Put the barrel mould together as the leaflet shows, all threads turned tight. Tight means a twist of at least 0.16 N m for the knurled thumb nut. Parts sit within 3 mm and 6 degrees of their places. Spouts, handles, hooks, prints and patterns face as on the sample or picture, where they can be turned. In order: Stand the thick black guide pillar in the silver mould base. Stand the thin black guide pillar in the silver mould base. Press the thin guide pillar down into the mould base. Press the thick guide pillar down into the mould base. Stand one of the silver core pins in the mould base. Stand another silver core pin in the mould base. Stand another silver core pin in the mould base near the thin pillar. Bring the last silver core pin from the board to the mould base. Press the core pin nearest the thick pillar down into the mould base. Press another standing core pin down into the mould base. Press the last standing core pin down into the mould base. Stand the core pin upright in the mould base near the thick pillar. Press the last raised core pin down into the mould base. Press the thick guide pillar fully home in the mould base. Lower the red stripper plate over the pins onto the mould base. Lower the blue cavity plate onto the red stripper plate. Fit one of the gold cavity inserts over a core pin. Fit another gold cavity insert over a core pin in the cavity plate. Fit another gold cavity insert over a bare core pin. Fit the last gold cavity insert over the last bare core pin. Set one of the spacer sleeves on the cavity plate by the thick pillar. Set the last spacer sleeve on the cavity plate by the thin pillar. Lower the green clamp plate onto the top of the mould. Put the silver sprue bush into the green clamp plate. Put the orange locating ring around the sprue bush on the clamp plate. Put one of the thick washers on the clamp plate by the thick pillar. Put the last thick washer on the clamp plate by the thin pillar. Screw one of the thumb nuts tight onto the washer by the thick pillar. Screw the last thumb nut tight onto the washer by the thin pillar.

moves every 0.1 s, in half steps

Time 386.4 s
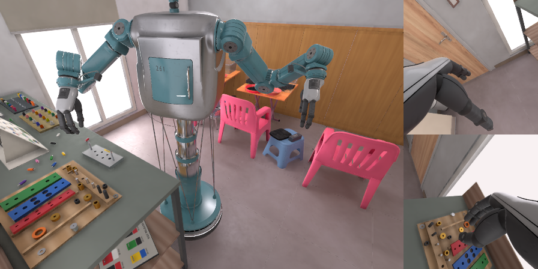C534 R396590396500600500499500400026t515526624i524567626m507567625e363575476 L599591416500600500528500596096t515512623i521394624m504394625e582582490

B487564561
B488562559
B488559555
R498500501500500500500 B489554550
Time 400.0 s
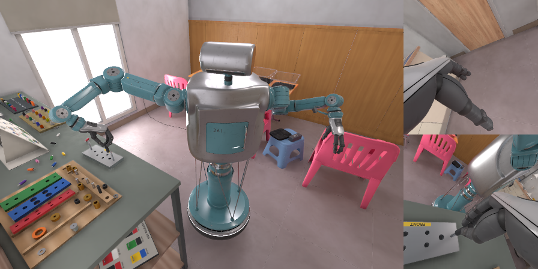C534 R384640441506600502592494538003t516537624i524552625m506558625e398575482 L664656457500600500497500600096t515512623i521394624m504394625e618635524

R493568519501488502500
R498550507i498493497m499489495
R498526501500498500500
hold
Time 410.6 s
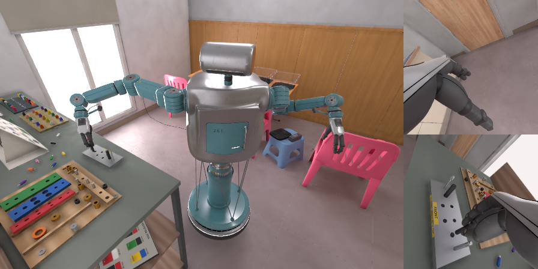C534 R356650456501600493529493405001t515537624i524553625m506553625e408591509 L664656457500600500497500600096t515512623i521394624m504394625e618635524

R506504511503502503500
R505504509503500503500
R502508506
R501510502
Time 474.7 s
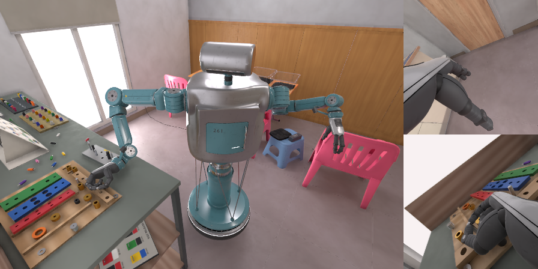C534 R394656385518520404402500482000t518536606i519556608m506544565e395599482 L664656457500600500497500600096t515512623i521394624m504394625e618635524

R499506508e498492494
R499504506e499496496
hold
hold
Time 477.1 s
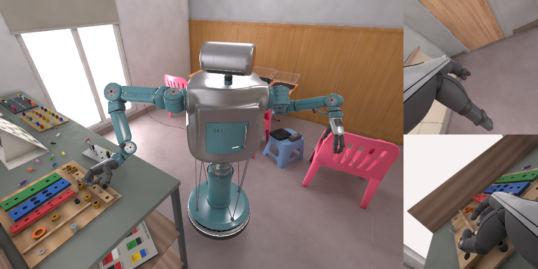C534 R393649386518520404402500482014t517527606i518567608m506544574e395592484 L664656457500600500497500600096t515512623i521394624m504394625e618635524

R501418502
R500422500
R500438500
R500454500
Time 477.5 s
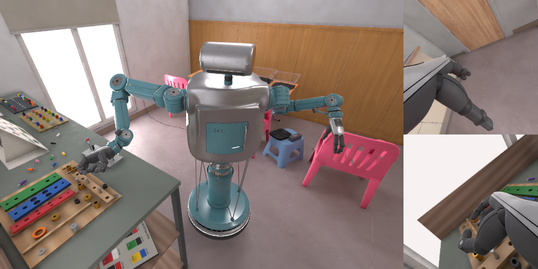C534 R394633386518520404402500482014t517527606i518567608m506544574e400586494 L664656457500600500497500600096t515512623i521394624m504394625e618635524

R500476500
hold
hold
hold
hold
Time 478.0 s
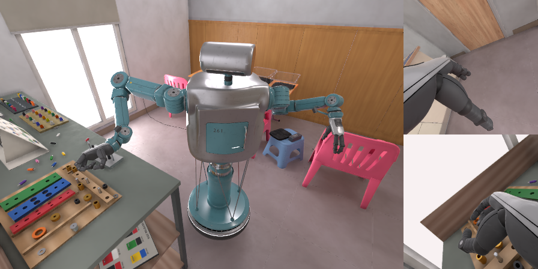C534 R394630386518520404402500482014t517527606i518567608m506544574e400585495 L664656457500600500497500600096t515512623i521394624m504394625e618635524

R502500496503496503500
R507500486506490508500e499502498
R511502478509482514500e497506497
R515502472511476519500e496508495
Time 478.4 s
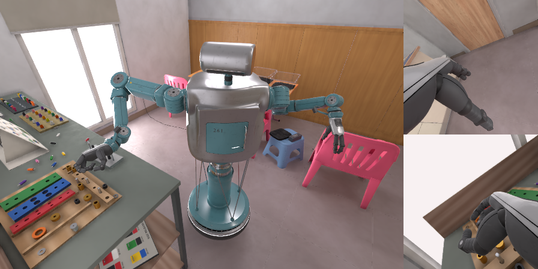C534 R395631383523525406403495475014t517527606i518567608m506544574e400585495 L664656457500600500497500600096t515512623i521394624m504394625e618635524

R520502468516468526500e496508493
R523502465518462532500e495508491
R523504465521458537500e493504485
R521504469521454545500e493506485
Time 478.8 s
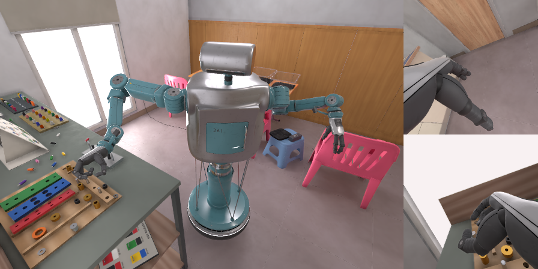C534 R400632377539544419416480449014t517527606i518567608m506544574e399587492 L664656457500600500497500600096t515512623i521394624m504394625e618635524

R521504475521450547500e493510485
R517504483521448550500e493510485
R511504491521446553500e493508482
R504502499519446554500
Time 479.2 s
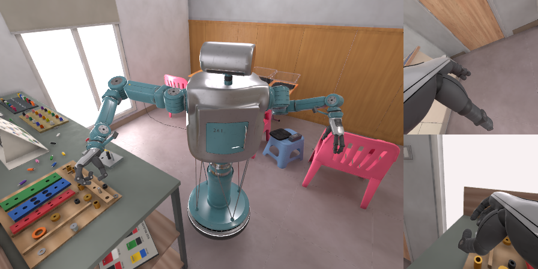C534 R404634374544570444453465419014t517527606i518567608m506544574e397589489 L664656457500600500497500600096t515512623i521394624m504394625e618635524

R499498508518446553500
R491498518518446550500
R484496524516448547500
R481494527515450543500
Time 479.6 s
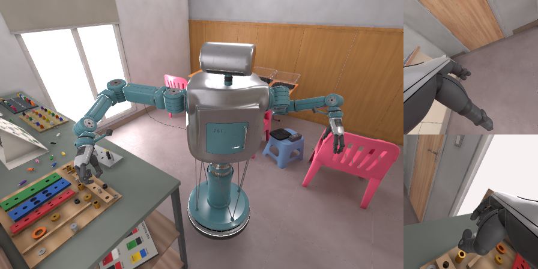C534 R402634378530590469501467406014t517527606i518567608m506544574e396591485 L664656457500600500497500600096t515512623i521394624m504394625e618635524

R479490531514452538500
R479488531511458532500
R480488529510462528500
R482488528509468521500
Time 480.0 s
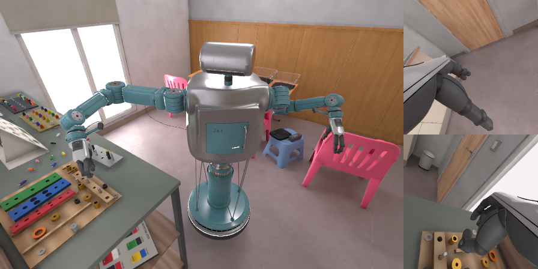C534 R397633384516597482534478409014t517527606i518567608m506544574e395591482 L664656457500600500497500600096t515512623i521394624m504394625e618635524

R484490524507474515500
R488494517505482512500
R493496511504490507500
R497498505503496503500
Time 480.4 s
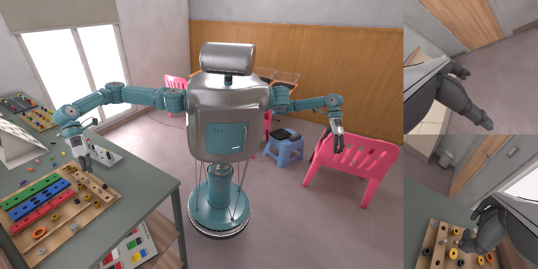C534 R394631389507599489552487416014t517527606i518567608m506544574e395591481 L664656457500600500497500600096t515512623i521394624m504394625e618635524

hold
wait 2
Rt500498502i499502503m500500502
Rt501491511i499512512m499502516
Rt501479517i502526517m498514536
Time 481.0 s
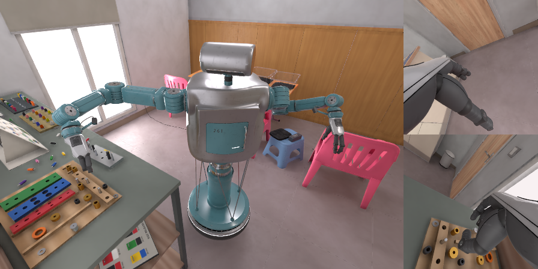C534 R393631389507599489553488416017t518525609i517570612m506543578e395591480 L664656457500600500497500600096t515512623i521394624m504394625e618635524

Rt500468515i503533512m499545547
Rt500470507i505526504m501559535
Rt498481501i506513500m502545517
Rt497492499m502526502
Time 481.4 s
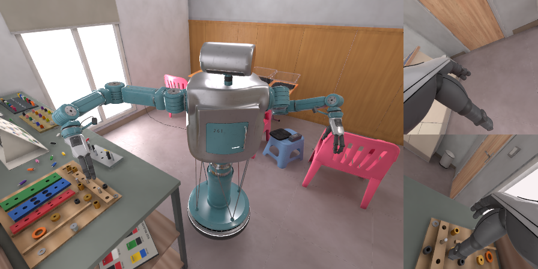C534 R393631389507599489553488416094t518491624i521605624m506596626e395591480 L664656457500600500497500600096t515512623i521394624m504394625e618635524

Rt497497499i503501500m501510500
hold
R496500501t500504501i500494501m500496500
R486500509t500510501i500489501m500489500
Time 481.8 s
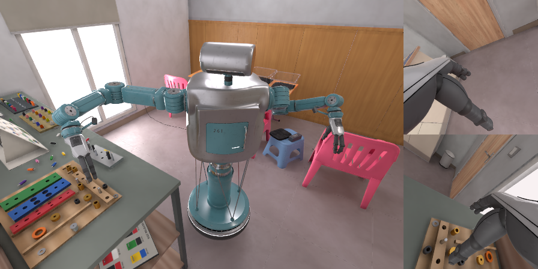C534 R393631389507599489553488416096t515489623i524604625m507605626e395591480 L664656457500600500497500600096t515512623i521394624m504394625e618635524

R473504520t500515501i500486501m500489500
R453524534t500513500i500488500m500489500
R438546544t500511500i500489500m500489500
R433560545t500512500i500489500m500489500
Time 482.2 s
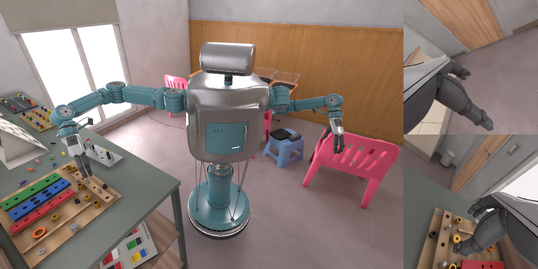C534 R384635395507599489553487416070t515505624i524588626m507590626e395592483 L664656457500600500497500600096t515512623i521394624m504394625e618635524

R441560541t500514500i500489500m500488500
R459552529t500512500i500489500m500488500
R477540516t500510500i500488500m500488500
R492522506t500509500i500488500m500487500
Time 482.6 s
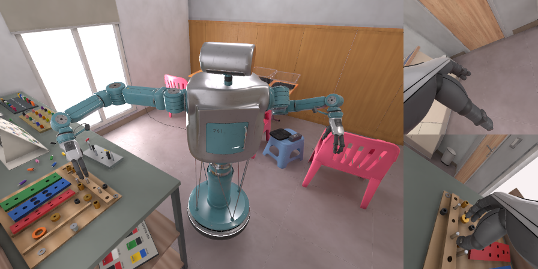C534 R375647402507599489553487416041t515519625i524574626m507576626e395593483 L664656457500600500497500600096t515512623i521394624m504394625e618635524

R498508501t500509500i500494500m500494500
Rt500503500i500495500m500494500
Rt500504500
R500502500t500501499i500497499m500497499
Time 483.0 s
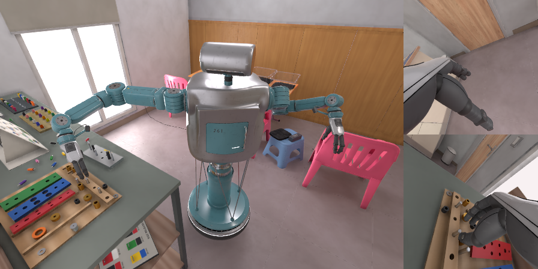C534 R374648402507599489553487416027t515525625i524566626m507567626e395594483 L664656457500600500497500600096t515512623i521394624m504394625e618635524

R498514501t500502500i500499500
R498526501m500499500
R498534501t500501500
R500534500
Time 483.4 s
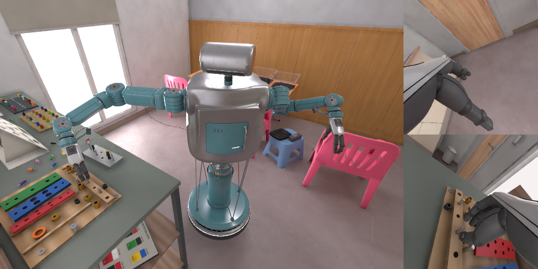C534 R374651402507599490553488416024t515527624i524565626m506566625e395594483 L664656457500600500497500600096t515512623i521394624m504394625e618635524

R500528500
R502520499
R502510499
hold
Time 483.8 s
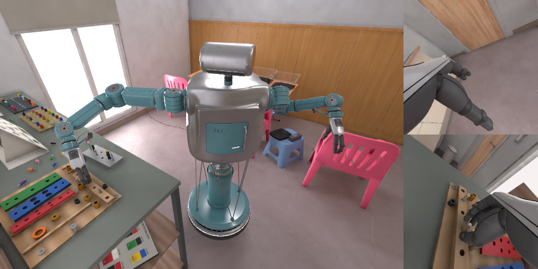C534 R374657402507599489553488416023t515528624i524565626m506566626e395595482 L664656457500600500497500600096t515512623i521394624m504394625e618635524

hold
Rt500503500i500495500m500496500
Rt500504500i500494500m500494500
Rt500504500i500493499
Rt500504500i500493499m500494499
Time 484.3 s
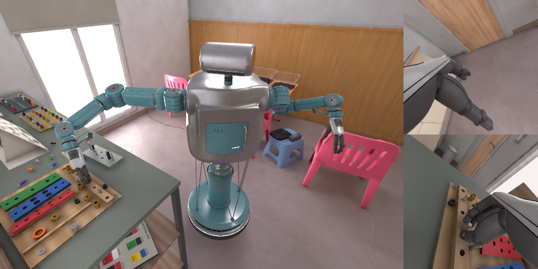C534 R374657402507599489553488416014t516531624i524560626m506561626e395595482 L664656457500600500497500600096t515512623i521394624m504394625e618635524

Rt500504501i500494500m500494500
Rt500504500m500495500
Rt500504500i500495500m500495500
Rt499506500i500495500m500494500
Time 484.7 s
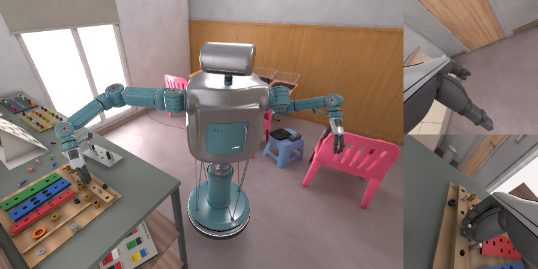C534 R374657402507599489553488416005t516535625i524554626m507555626e395595482 L664656457500600500497500600096t515512623i521394624m504394625e618635524

Ri500497500m500499500
Rt500503499i499498499m500498499
Rt501507497i498497498m499496497
Rt501509496i498495498m499494497
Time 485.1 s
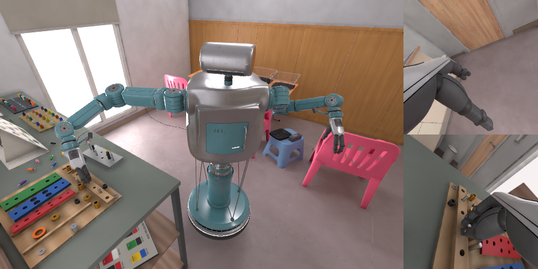C534 R374657402507599490553488416002t515537625i524553626m507554626e395595482 L664656457500600500497500600096t515512623i521394624m504394625e618635524

hold
R498498501t501510497i499493498m500494497
R498492501
R498484501
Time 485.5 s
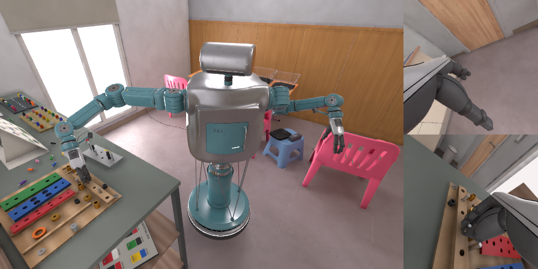C534 R374656402507599489553488416000t515538624i524552626m507554625e395595482 L664656457500600500497500600096t515512623i521394624m504394625e618635524

R500468503i498495498
R501454510
R499448540500504500500
R498454572500506500500
